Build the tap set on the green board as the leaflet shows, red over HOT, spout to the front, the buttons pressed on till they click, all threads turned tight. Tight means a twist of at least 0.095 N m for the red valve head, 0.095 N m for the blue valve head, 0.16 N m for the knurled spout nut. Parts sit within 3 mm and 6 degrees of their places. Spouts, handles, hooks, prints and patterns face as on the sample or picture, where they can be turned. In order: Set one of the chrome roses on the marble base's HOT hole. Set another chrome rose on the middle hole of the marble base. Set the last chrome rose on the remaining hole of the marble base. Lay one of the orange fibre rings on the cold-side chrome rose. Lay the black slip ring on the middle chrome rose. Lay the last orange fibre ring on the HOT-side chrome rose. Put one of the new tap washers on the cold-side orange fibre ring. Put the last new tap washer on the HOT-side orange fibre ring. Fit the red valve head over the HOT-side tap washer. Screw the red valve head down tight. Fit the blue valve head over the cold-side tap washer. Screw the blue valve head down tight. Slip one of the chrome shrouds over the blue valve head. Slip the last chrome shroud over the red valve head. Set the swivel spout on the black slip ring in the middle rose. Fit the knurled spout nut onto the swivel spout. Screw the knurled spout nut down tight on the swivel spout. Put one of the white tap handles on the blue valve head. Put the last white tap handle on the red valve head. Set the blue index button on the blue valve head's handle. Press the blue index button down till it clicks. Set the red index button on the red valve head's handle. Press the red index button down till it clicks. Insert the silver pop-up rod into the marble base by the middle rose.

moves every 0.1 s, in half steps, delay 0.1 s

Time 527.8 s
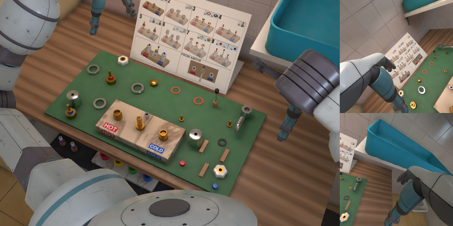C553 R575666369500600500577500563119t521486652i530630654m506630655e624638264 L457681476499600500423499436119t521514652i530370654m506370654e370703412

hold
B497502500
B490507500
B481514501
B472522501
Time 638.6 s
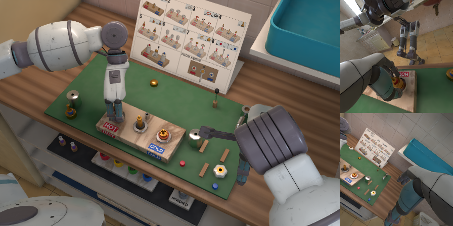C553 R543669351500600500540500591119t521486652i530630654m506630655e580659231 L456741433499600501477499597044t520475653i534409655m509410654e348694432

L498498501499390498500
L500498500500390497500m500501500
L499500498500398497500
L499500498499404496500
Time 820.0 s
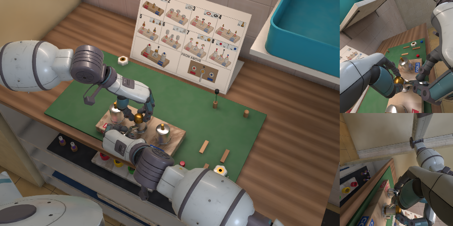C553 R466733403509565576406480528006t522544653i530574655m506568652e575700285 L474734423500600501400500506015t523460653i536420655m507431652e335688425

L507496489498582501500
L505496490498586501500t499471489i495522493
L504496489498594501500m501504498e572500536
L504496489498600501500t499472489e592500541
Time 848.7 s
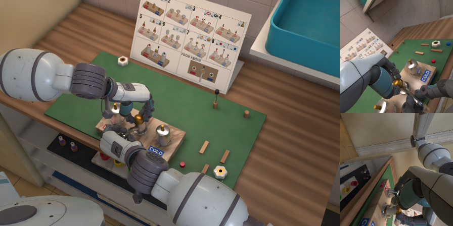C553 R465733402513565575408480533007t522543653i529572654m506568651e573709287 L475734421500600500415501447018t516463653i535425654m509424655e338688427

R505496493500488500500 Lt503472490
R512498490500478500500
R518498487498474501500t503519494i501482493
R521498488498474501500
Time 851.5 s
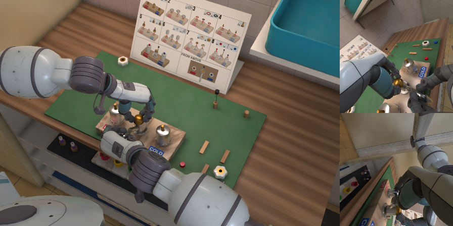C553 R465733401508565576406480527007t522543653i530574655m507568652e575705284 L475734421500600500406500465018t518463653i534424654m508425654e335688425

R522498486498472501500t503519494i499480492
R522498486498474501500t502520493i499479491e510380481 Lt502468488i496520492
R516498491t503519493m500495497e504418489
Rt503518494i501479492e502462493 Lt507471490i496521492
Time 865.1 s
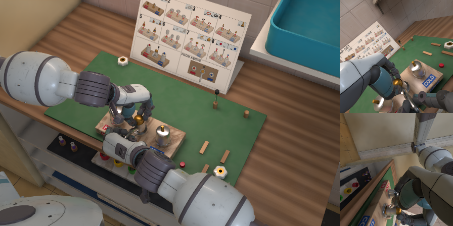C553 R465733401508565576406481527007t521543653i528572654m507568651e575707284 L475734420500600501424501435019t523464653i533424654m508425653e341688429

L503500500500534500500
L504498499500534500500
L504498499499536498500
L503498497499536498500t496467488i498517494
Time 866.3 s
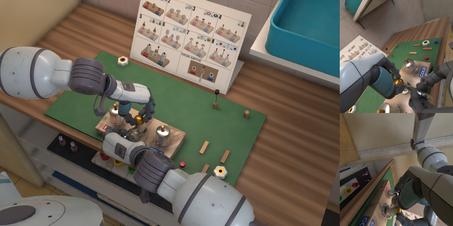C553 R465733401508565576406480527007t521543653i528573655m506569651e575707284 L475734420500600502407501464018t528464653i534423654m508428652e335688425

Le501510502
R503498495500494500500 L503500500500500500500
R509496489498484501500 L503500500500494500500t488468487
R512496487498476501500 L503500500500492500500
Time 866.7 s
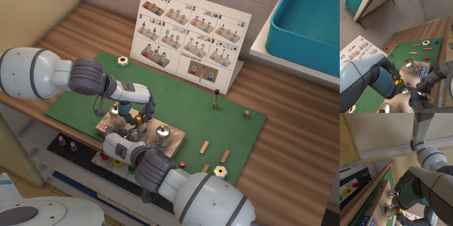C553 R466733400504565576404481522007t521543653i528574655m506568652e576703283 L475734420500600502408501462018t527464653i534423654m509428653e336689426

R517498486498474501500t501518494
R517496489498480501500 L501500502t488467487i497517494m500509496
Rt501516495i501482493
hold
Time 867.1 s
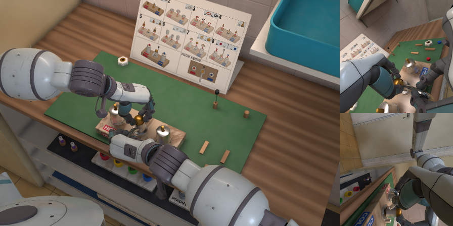C553 R468733400494565576403480510007t521544653i528575655m506569652e578686280 L475734420501600502409501459018t527464653i534423654m509428653e336689426

R504496492 Lt486467487
hold
hold
R494498492500508500500 L501500502500510500500
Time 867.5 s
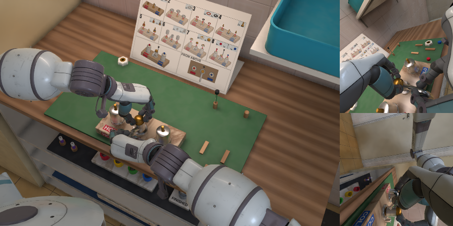C553 R468733399495565575403480510007t521543653i529574655m506568652e578686280 L475734420500600502409501459018t526464653i534423654m509428653e336689426

R486498496500518500500 L503500500500516500500t485467486m500508496
R482498500500522500500i500485494m500494496 Lt500468488i497520493m499510496
R479496502500524500500 Lt519477492i497518494m499511495
R477496504500524500500t501519494 Lt517490499m499509497
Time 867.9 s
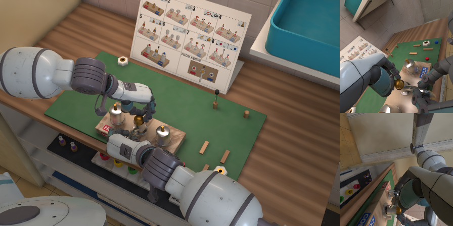C553 R467733400506566575405481525007t520541653i529571654m506567651e576704283 L476734421501600502406501465000t507437642i533429653m509430652e336689426

R475496505501522502500t502521493m501495497 Lt516495501i498513496
R480496504503514500500t502524492 L492500494t514498502m499511495
Lt514502504i498511497m499511496
Rt503526491 Lt513507506i498508498m499510497
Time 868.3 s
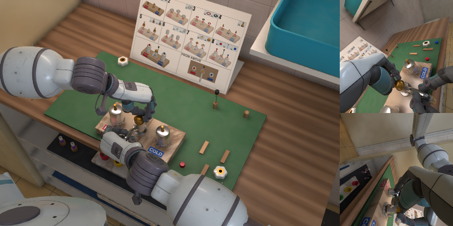C553 R465733401515565574408481535007t520540653i529569653m506567650e573713287 L476733421501600502406501465000t509436643i534429654m510427655e336689426

Ri500488495m500495497 Lt512511507i498506499m499508497
Lt512514508i499505499m499507497
Lt512516508i499504499
L497500500500500500500m499506497
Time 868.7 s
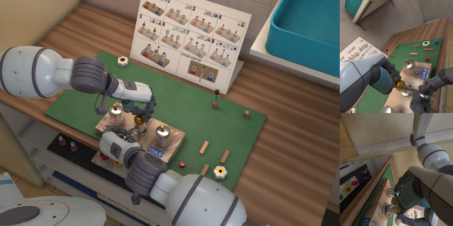C553 R464733401515565574408481535007t521541653i529570653m506567650e572713287 L476733421501600502406502466000t510437645i534428655m510427656e336689426

Lt512516507
Lt511513506i499506499m499508497
L494504492
hold
Rt502526491i500486495m501494497 Lt507511505i500503499
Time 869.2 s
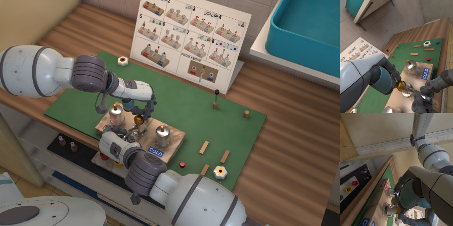C553 R464733401515565574408481535007t521541653i529570654m506567650e572713288 L476732422501600503406502466000t513441647i534431655m509428657e337689426

L488508489t507515505i500498499m500501497
L487510488497500503500t505523506i500491499m500491498
Rt502526491 L488510489497498503500t504530506i500484499m499487498
Rt502524491 L491508489498494501500t507535508m499488500
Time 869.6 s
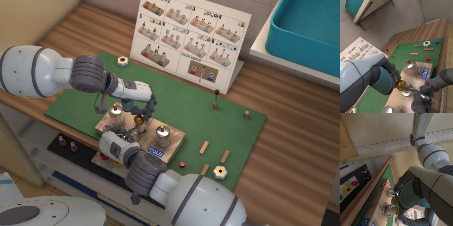C553 R464733401515565574408480535007t521541653i530570654m506567650e572713287 L476733422501600502406502465000t512442646i534423654m509421655e336689426

L493508488498488501500t507537507i500490500m500493500
Rt502523492i499487494m500494497 L493510488498478501500t510535507i500497500
L498508494497462500500t515523503
L500502500500450500500t505500501
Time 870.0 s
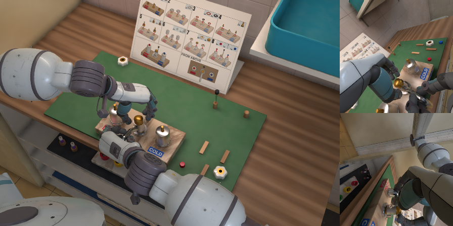C553 R464733401515565575408481535007t521541653i530571654m506567650e572713288 L475734420500600501413501450047t521481654i534414654m509414655e337690427

L498500501500444500500t501490500
Rt502525492i499486495 L500498500500448500500t497487500
L500498500501468502500t498490499
L502498499501488502500t501493499
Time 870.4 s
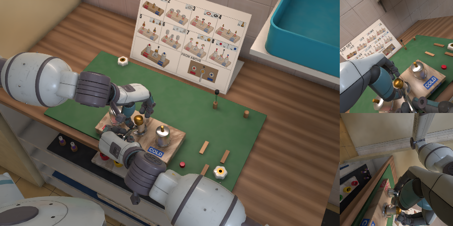C553 R464733401515565575408481535007t521542653i530571654m506567650e572713288 L475734421500600501434501425038t519472654i534414654m509414655e345690431

Lt502495499
Rt502522492 Lt502497500
Rt502521493i500487495m501495497 Lt502500500i500501500m500502500
Rt501520493i500488495 L499500496t501501500i500504500m500506500
Rt501519494 L498500494i500508500m500509500
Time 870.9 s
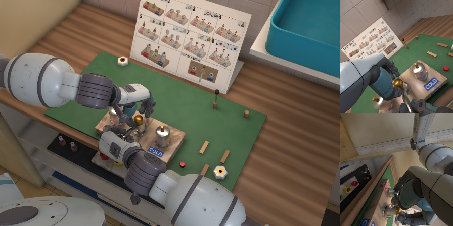C553 R464733401515565575408481535007t521542653i530571654m506567651e572713288 L475734420500600501435501424034t520469653i534414654m509415655e346690431

Rm500495498 Li500510500m500511500
Rt501520493 Li500510501m500506500
Li500504501m500505500
Lt502494499i499502499m499503498
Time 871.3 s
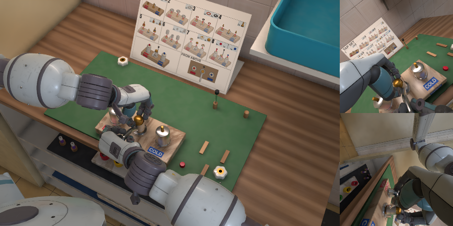C553 R464733401515565575408481535007t522542653i530571654m506567651e572713288 L475734420500600501435501424024t520469653i534424655m509424655e346690431

Lt503481496i498508496m499509496
Lt505468490i497514494m499514493
Lt504470490m499515493
Lt505470490i498515495
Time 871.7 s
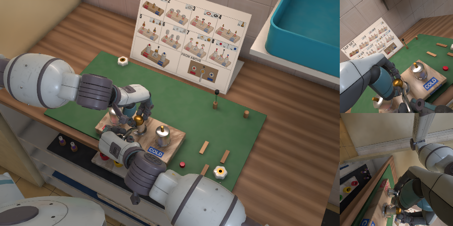C553 R464733401515565575408481535007t522542653i530571654m506567651e572713288 L474734420500600501435501424020t520465652i534424654m509425654e346690431

L500500497500502500500t505469489i498516494m499517492
L499500498500512500500
L500500500500524500500i497515494
Rt502521493i499487495m500495497 L502498499498530501500
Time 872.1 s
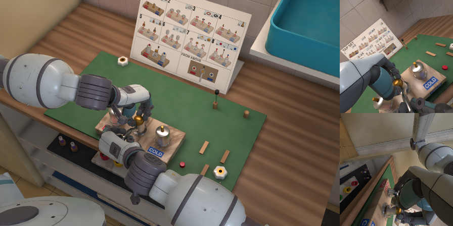C553 R464733401515565575408480535007t522542653i530571654m506567651e572713288 L474734420500600502431501428019t521465652i535424654m509425654e343690430

L500498497497532500500t502473491i497514495m499514493
L500498497499532498500t501470489i497516494m499516492
L502498496499528498500
L502498496499518498500t498470489
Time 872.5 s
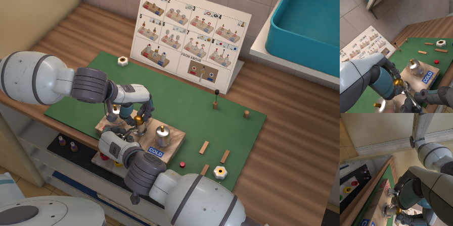C553 R464733401515565575408481535007t522542653i530571654m506567650e572713288 L474734420500600502417501445019t525464652i534424654m508427654e338690427

L502498496
hold
hold
Lt496470489m500514493
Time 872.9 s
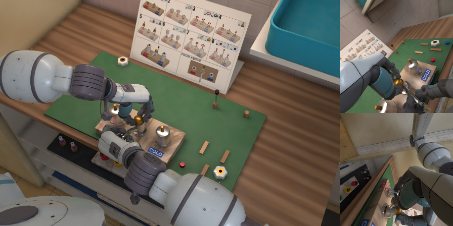C553 R464733401515565574408481535007t522542653i530572654m506567650e572713288 L474734420500600502414501449019t525464652i535424654m508427654e338690427

R499498496498496501500
R504498492498488501500 L502498496t495470489
R509498489500478500500 L502498496498504501500
R514498486500474500500
R517498486500474500500 Lt494470489
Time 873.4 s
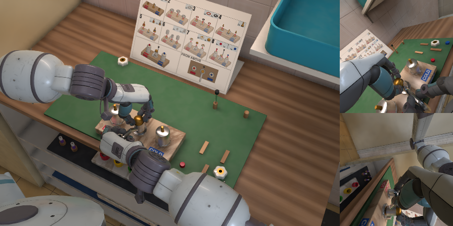C553 R465733401507565576405481526007t522544653i530574655m506568651e575704284 L474734420500600502414501450019t525464652i535423654m509427654e338690427

R518498485498474501500t500518494i499482494m501493497
R520498486498476501500
R515498487
Rt499514495i500480493 Lt493470489m499513493
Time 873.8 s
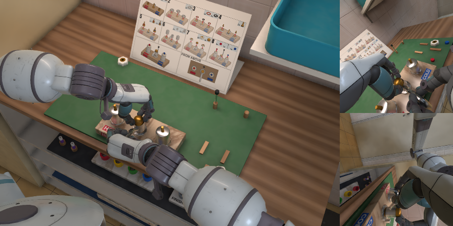C553 R467733400495565576402480510007t523546652i529578656m506570652e577687281 L474734420500600502414501449019t525464652i535423654m509428654e338690427

R508498491t499513495i500481493
Rt499512496m500493497
Lt492470489
Rt499513495i500481493m501493496
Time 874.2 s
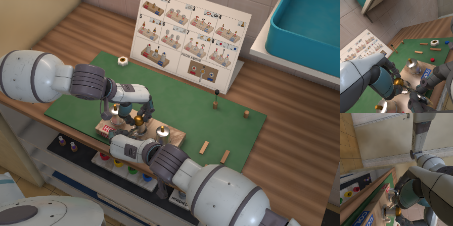C553 R468733399494565576402480510007t522545653i529577656m506569652e578686280 L474734420500600502414501449018t524464652i535423654m508428654e338690427

R501498492500500500500
R494500492500508500500 L502498496500508500500t501474491
R486500496498518501500t499517494i500481493m500493496 L502498496500512500500
R483498499498524501500t500522493i500481493m500492496 Lt507474491i496522493m500514494
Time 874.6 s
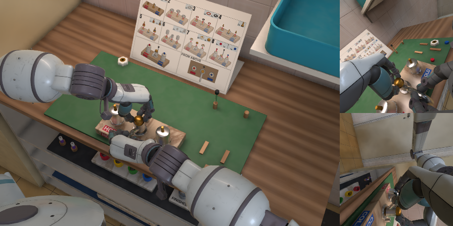C553 R467733399498565576403481514007t521543653i529573655m507568651e577695281 L474734421500600502412501452008t509456649i535424654m508431652e337690426

R480498501500524500500t501525491i500482493 Lt510476492
R477498504501524502500t502527490 Lt511477493
R477496507501522502500t502527491i499485494 Lt512478493i496519493m499510495
Rt502526491 L499498490t512482495i496514495m499508496
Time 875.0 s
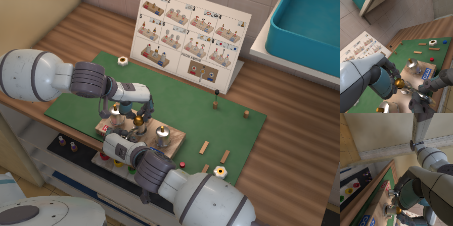C553 R465733400511566575407480531007t520541653i530569654m506567650e573711286 L475734421500600502411501454007t509457650i535426655m510433653e337690426

R487498500503504500500t502525491i499488495 Lt513486497i497512496m499506497
R492498499 Lt513490499i497510497m499505498
Rt502523492i500489495m500495497 Lt514492499i498510497m499504498
R493496501500498500500t502522493i500490496 L499498498500500500500t515493499i497509497
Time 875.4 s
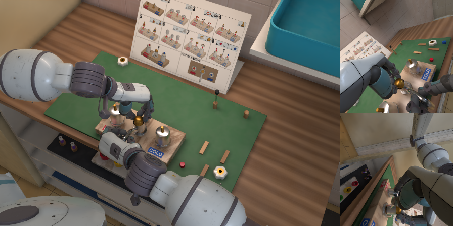C553 R464733400515565575408480535007t520541653i529570654m506567650e572714287 L475734421500600502411501454008t509457650i535425655m509432653e337690426

Ri500489496 Lm500504498
Lt516492499i497510497
Lm500502499
L499498498500500500500
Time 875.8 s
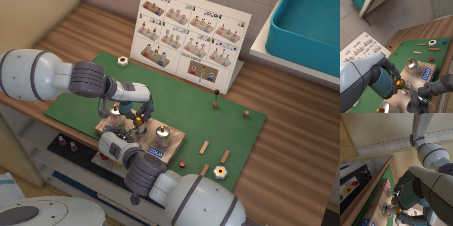C553 R464733400515565574408481535007t521541653i530570654m506567650e572713287 L475734421501600502411502454008t511458650i534425655m509435652e336690426

Lt516492499i498512496m500501500
hold
hold
L501500489498498501500t512492499
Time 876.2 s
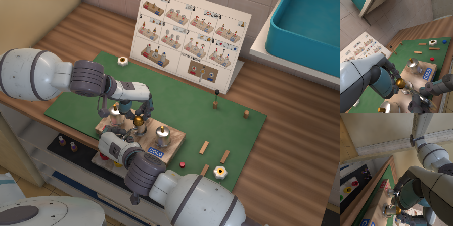C553 R464733401515565574408481535007t521541653i530570654m506567650e572713288 L474734422501600502411502455007t514459651i534425655m509437651e336690426

L500500484t505497500i499505499
L500500484498496501500t501500500i500499500
L500500487498494501500t501501500m500499500
R496498498 L499500490500488500500t503502500
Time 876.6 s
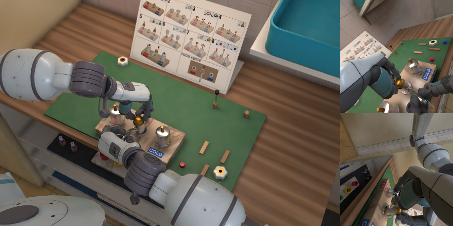C553 R464733401515565574408481535007t521541653i530571654m506567650e572713288 L474734421500600502412501452010t511459651i534422656m509436652e337690427

L501500492499480498500i500500499m500498499
L501500492500470500500t503502501i500499500m500498500
L502500493500464500500t505506501i499495499m500492500
L503500495500462500500t509511502i499491499m500482502
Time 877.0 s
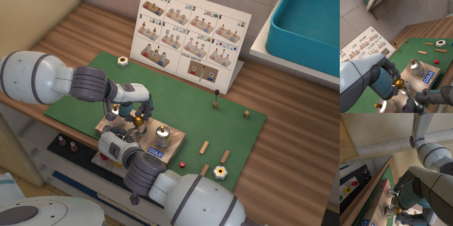C553 R464733401515565574408481535007t521541653i530571654m506567650e572713288 L474734421500600502423501436016t512463651i534421655m509432652e341690428

L502500496498464501500t511514501m500478502
L500500497501476502500t511512501i500495500m500482502
Lt503503500i501499500m500494501
Rm501496498 L499500498500498500500t503502501m500501501
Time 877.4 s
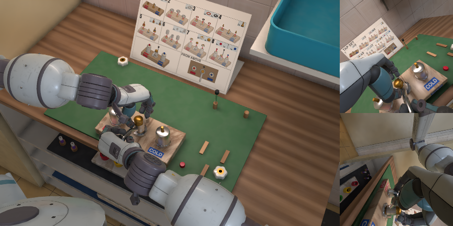C553 R464733401514565574408481535007t521542653i530571654m506567650e572714288 L475734420500600502435501424041t520473652i533413654m509411654e345691431

Lt504501501i500501500
hold
Lt503500501
L500502494t502496501i500504500m500504500
L501502492t501492501i500507500m500508500
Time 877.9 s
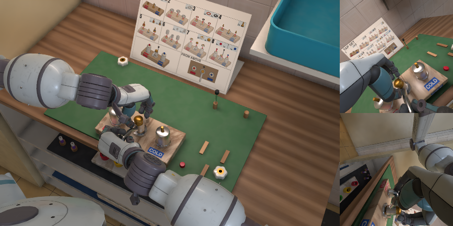C553 R464733401515565575408481535007t521542653i530571654m507567650e572714288 L474733420500600501435501424039t520473653i533414654m509413654e346691431

Lt502490500i500510500m500510500
L500502497t503489500i500510500m500511500
Lt502501500i500505500m500505500
Lt502499500i500501500m500500499
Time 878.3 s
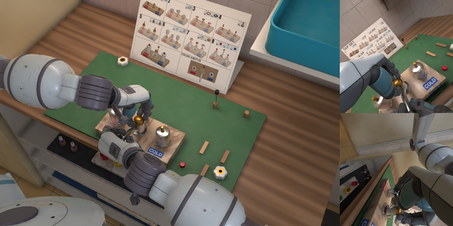C553 R464733401515565575408481535007t521542653i530571655m507567650e572714288 L474734419500600501435501424022t519465654i534422655m509424655e346691431

Lt503486496i499507498m500505497
Lt505472491i498513495m499511494
Lt506463486i497518493m499516493
hold
L500500500500502500500m499517493
